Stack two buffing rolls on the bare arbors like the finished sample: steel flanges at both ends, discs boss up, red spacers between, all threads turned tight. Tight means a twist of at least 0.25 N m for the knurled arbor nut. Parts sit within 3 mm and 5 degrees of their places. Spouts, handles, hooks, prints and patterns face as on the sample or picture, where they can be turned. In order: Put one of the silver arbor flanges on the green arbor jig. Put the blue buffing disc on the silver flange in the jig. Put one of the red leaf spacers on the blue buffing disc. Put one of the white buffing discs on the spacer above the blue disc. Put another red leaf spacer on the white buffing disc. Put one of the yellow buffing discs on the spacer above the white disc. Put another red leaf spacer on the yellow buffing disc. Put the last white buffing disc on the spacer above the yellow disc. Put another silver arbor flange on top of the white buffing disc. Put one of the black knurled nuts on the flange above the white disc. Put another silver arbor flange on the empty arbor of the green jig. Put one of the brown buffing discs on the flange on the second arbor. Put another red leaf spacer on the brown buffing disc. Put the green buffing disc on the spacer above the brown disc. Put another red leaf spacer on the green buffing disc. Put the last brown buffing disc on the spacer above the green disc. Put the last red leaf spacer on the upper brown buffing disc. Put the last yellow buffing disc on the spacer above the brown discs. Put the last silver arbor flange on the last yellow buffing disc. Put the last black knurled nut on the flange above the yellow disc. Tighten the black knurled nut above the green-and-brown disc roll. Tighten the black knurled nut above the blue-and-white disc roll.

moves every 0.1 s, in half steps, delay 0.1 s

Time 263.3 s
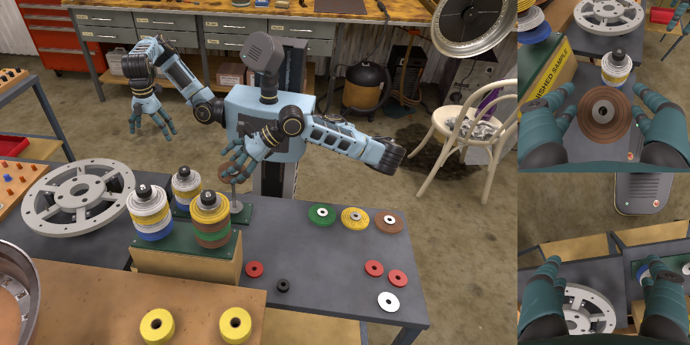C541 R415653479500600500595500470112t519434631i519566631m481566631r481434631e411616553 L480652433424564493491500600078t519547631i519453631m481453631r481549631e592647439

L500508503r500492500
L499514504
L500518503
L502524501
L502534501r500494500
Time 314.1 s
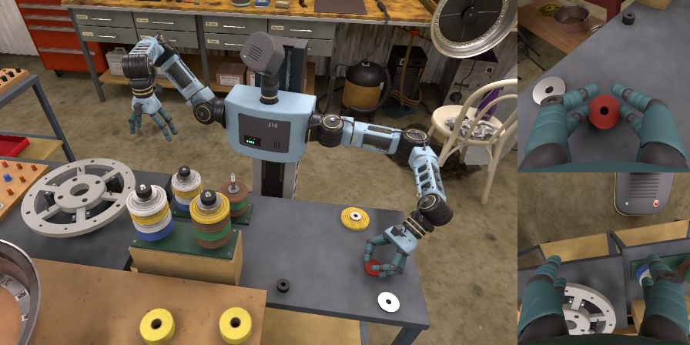C541 R415653479500600500595500470112t519434631i519566631m481566631r481434631e411616553 L580696382432564465454500589010t519516628i519490626m481472631r481530631e630665476

L463418520500504500500
L434414534500506500500m500501500r500496500
L410424546500510500500m500502499
L393436556500512500500m500503499r500496500
L387442561500514500500r500496500
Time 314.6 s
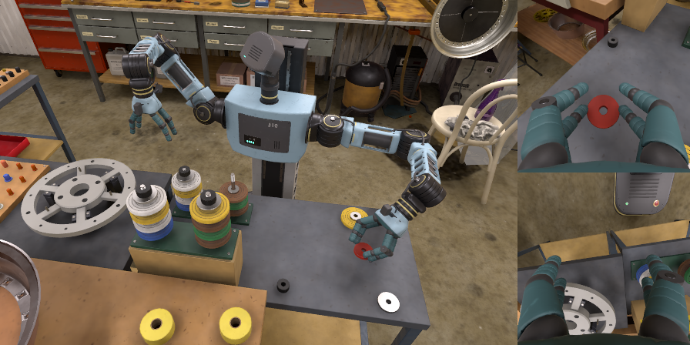C541 R415653479500600500595500470112t519434631i519566631m481566631r481434631e411616553 L566680389430564468459500591041t519528631i519471631m481469632r481530631e630665475

L384444562500514500500m500504499
L381444562499514502500m500504499
L382446561499514502500m500505499r500495499
Re500500500 L384446562500514503500e475492452
L384446562500514503500m500505499
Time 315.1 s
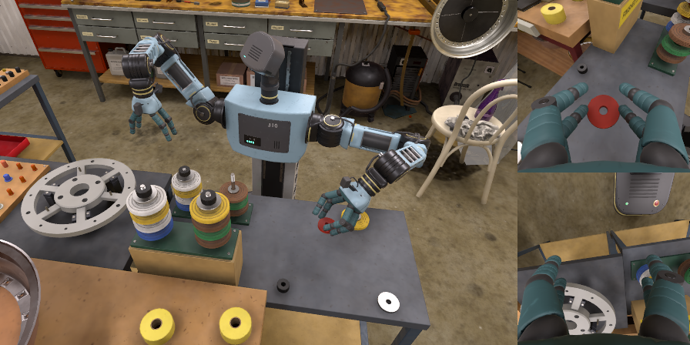C541 R415653479500600500595500470112t519434631i519566631m481566631r481434631e411616553 L541669402428565475468500595041t519528631i519471631m481469631r481530632e626665468

L384446562500514500500m500506499
L384446562500514500500
L384448562500514500500r500494499
L384448562500514503500m500506499e439474431
L384448562500514503500m500507499e434468435
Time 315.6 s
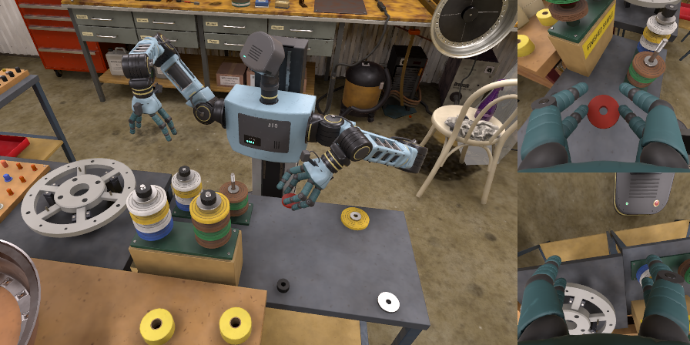C541 R415653479500600500595500470112t519434631i519566631m481566631r481434631e411616553 L516657415426565483477500597041t519528631i519471631m481470631r481530632e616660453

L384452562499514502500e424460438
L381456562499512502500r500493498
L384466562499512502500m500507499
L388476560500512503500m500508499
L404490551500512503500
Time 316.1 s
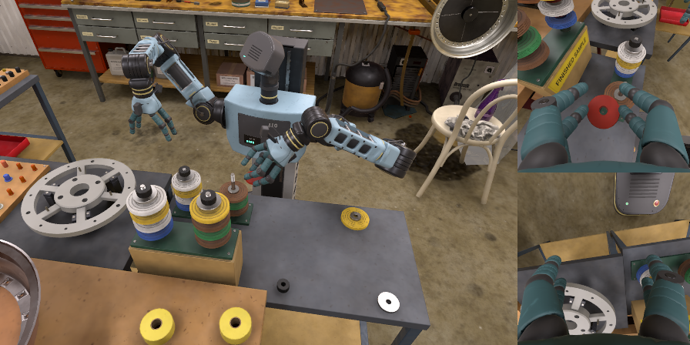C541 R415653479500600500595500470112t519434631i519566631m481566631r481434631e411616553 L493650426425565489485500599041t519528631i519471631m481470631r481530631e602653443

L422502543500510503500
L450514528m500508499r500492498
L474518516499504502500
hold
Lm500509499r500491499
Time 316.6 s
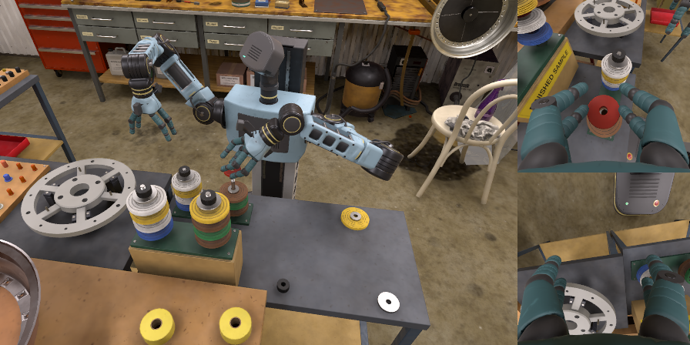C541 R415653479500600500595500470112t519434631i519566631m481566631r481434631e411616553 L480651434424564493491500600041t519528631i519471631m481470631r481530631e590650437

L502502501
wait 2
Lm500510498
hold
Lr500490498
L504500501
hold
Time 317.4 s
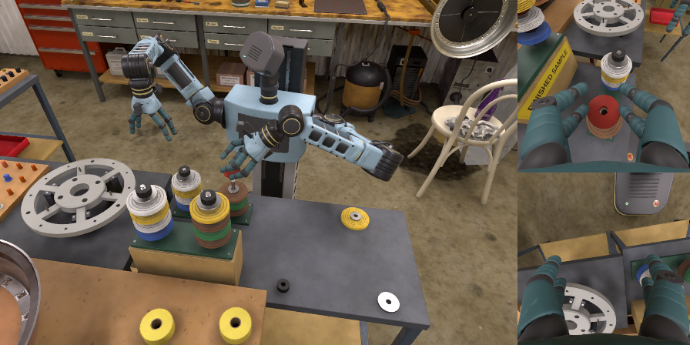C541 R415653479500600500595500470112t519434631i519566631m481566631r481434631e411616553 L480652434424564493491500600041t519528631i519471631m481471631r481530631e590651437

Lr500489498
hold
Lm500510497
hold
L500500503m500511497
